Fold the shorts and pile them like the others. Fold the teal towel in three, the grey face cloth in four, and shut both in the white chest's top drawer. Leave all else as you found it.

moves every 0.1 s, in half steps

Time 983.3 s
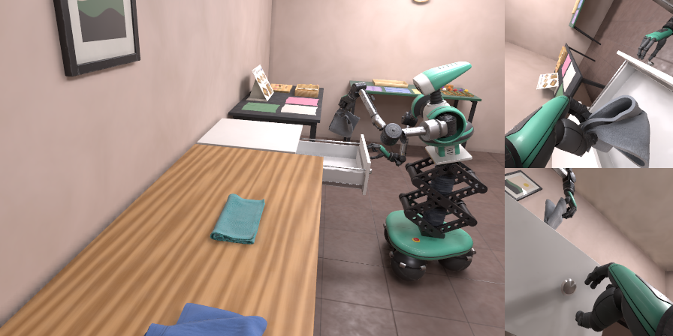C523 R711720847408533520468406507051t515514625i524579625m506580625r490540566l479539559e789669892 L645640801462592507480500402008t514468624i524445625m506445624r489457556l478458551e689644717

L514526554498502490500
L512528555500502490500
L512532553499500488500
L512534553497500488500
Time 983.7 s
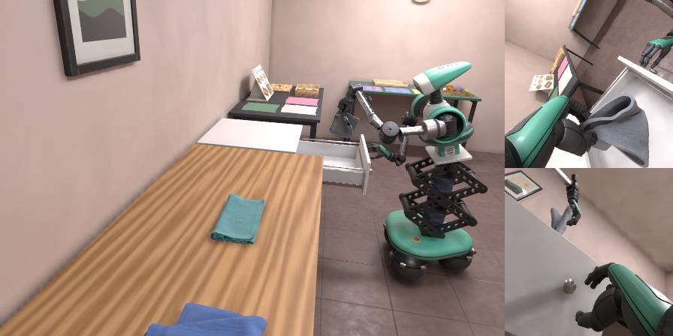C523 R711720847408533520468406507051t515514625i524579625m506580625r490540566l479539559e789669892 L648646812470595506480500402008t514468624i524445625m506445624r489457556l478458551e689645725

L513536548498502490500
L512538545498502490500
L509542541498500490500
L508544537498500490500
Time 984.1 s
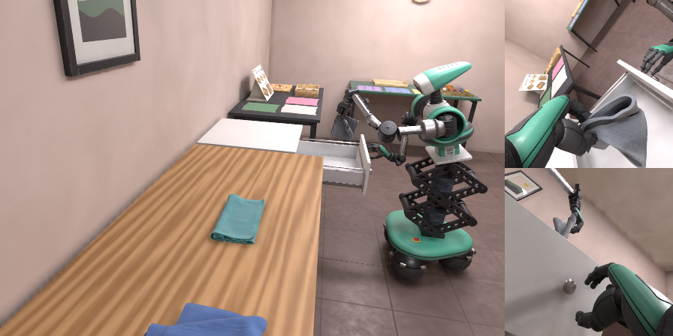C523 R711720847408533520468406507051t515514625i524579625m506580625r490540566l479539559e789669892 L650655821477597505479500402008t514468624i524445625m506445624r489457556l478458551e691646733

L508546535498500492500
L507548533498500492500
L509552531499500494500
L508554529501500494500
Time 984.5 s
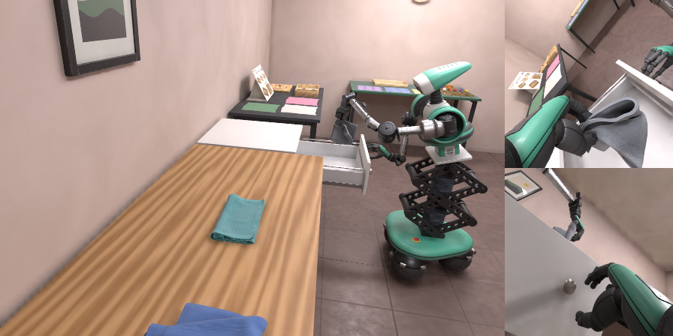C523 R711720847408533520468406507051t515514625i524579625m506580625r490540566l479539559e789669892 L652665828483598503479499402008t514468624i524445625m506445624r489457556l478458551e692649738

L505554523501500494500
L504552518498500492500
L503552512499500494500
L501552506499500496500
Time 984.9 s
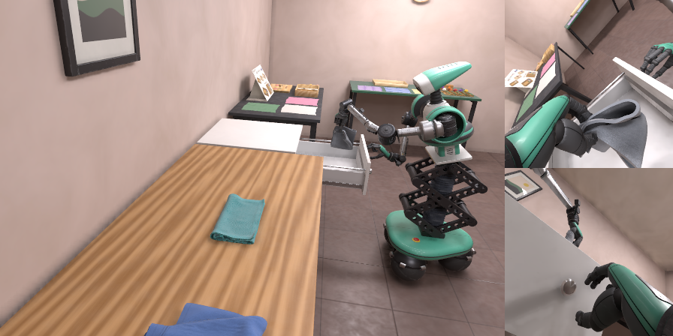C523 R711720847408533520468406507051t515514625i524579625m506580625r490540566l479539559e789669892 L653676832488599503479500402008t514468624i524445625m506445624r489457556l478458551e694653742

L501550504e503516497
L502548502500500498500
L500546502
L502548502
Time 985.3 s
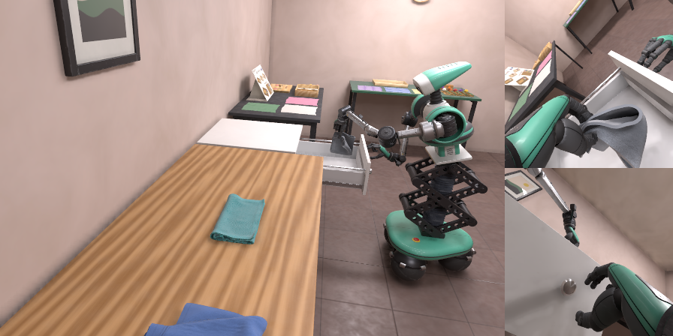C523 R711720847408533519468406507051t515514625i524579625m506580625r490540566l479539559e789669892 L653686833489599502479500402008t514468624i524445625m506445624r489457556l478458551e695656741

L502546502
L502544500500500498500
L500534500
hold
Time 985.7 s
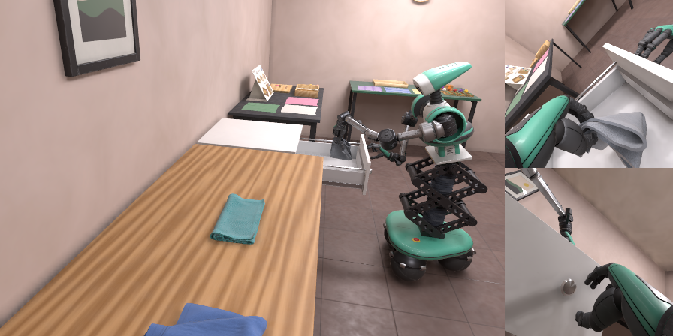C523 R711720847408533519468406507051t515514625i524579625m506580625r490540566l479539559e789669892 L653694833490599502479500402008t514468624i524445625m506445624r489457556l478458551e697660741

L500504500
hold
hold
hold
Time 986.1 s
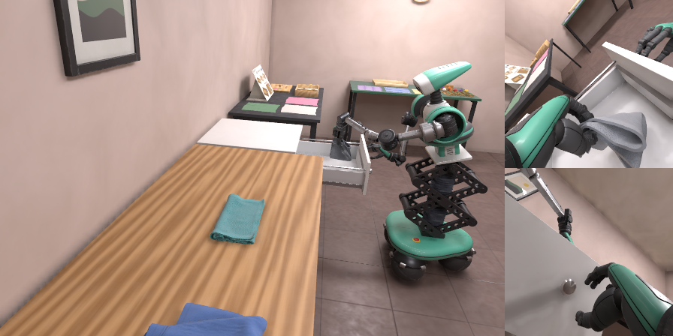C523 R711720847408533520468406507051t515514625i524579625m506580625r490540566l479539559e789669892 L653695833490599502479500402008t514468624i524445625m506445624r489457556l478458551e697660742

hold
hold
hold
hold
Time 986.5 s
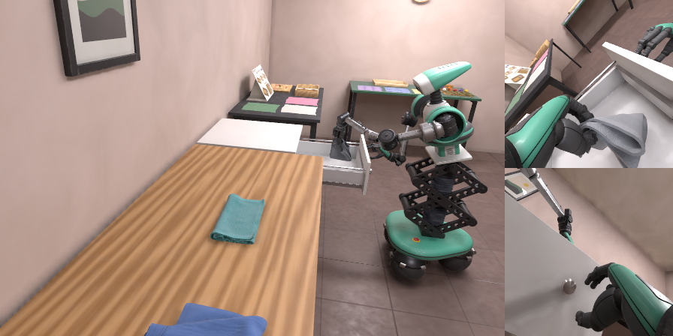C523 R711720847408533519468406507051t515514625i524579625m506580625r490540566l479539559e789669892 L653695833490599502479500402008t514468624i524445625m506445624r489457556l478458551e697660742

hold
hold
hold
hold
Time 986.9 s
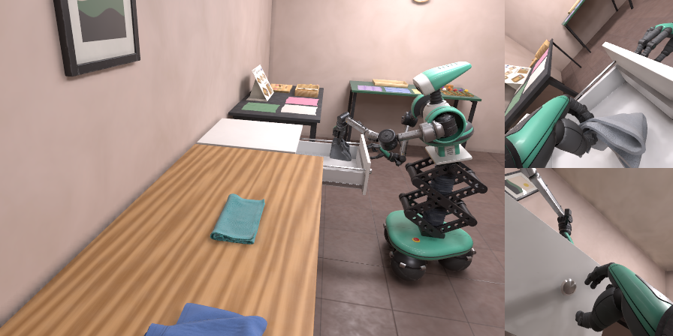C523 R711720847408533519468406507051t515514625i524579625m506580625r490540566l479539559e789669892 L653695833490599502479500402008t514468624i524445625m506445624r489457556l478458551e697660741

hold
L502498498
L499498488
L495500477
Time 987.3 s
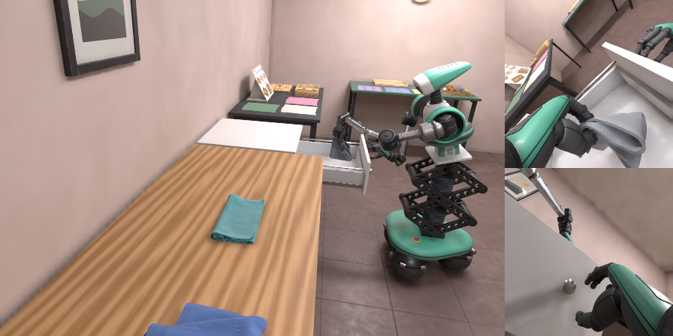C523 R711720847408533519468406507051t515514625i524579625m506580625r490540566l479539559e789669892 L653695832490599502479500402008t514468624i524445625m506445624r489457556l478458551e697660741

L493500469
L493500467500500498500
L493500467
L493500467
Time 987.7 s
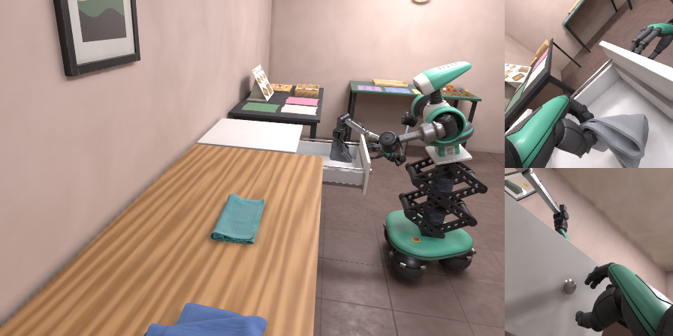C523 R711720847408533519468406507051t515514625i524579625m506580625r490540566l479539559e789669892 L651695826490600502479500402008t514468624i524445625m506445624r489457556l478458551e696662736

L492500465
L492500465
L492500465
L492500465500500498500
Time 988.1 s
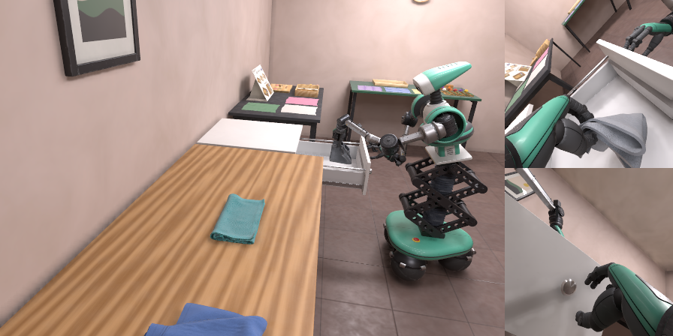C523 R711720847408533519468406507051t515514625i524579625m506580625r490540566l479539559e789669892 L650696819490600502479500402008t514468624i524445625m506445624r489457556l478458551e696664730

L492502463
L492502463
L491502461498502498500
L491502461
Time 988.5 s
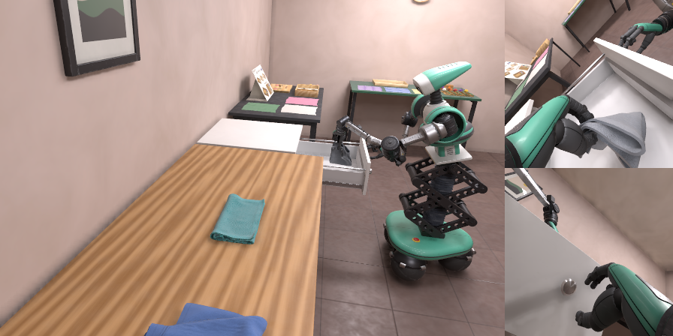C523 R711720847408533519468406507051t515514625i524579625m506580625r490540566l479539559e789669892 L648696811491600502478500402008t514468624i524445625m506445624r489457556l478458551e696665725

L491504459500500498500
L492508455
L490512453500500498500
L490516455e501502469
